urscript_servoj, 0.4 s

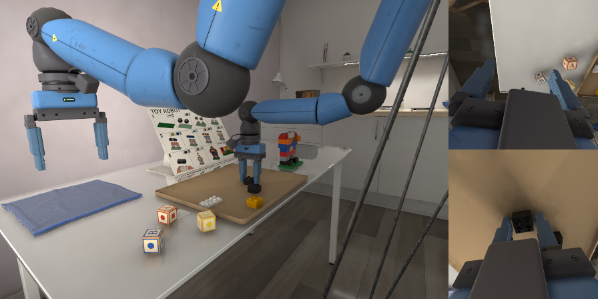R joints -12 11 79 0 -89 92, 492 -131 23, 0 0 -100, -99 -17 0, 41. L joints 20 19 96 0 -115 -20, 508 373 183, 0 0 -100, 0 -100 0, 94. Torso joints 714. Base. Camera -17 484 276, 70 -69 -19, -70 -71 -3
servoj([-0.2017, 0.1842, 1.3705, 0.0024, -1.5514, 1.6031]) # right
rq_move(143) # right
servoj([0.3510, 0.3292, 1.6722, -0.0001, -2.0016, -0.3510]) # left
rq_move(0) # left
set_torso([0.714])
set_base([0.000, 0.000, 0.0000])

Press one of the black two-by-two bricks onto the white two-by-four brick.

servoj([-0.2019, 0.1845, 1.3694, 0.0024, -1.5507, 1.6032]) # right
rq_move(251) # right
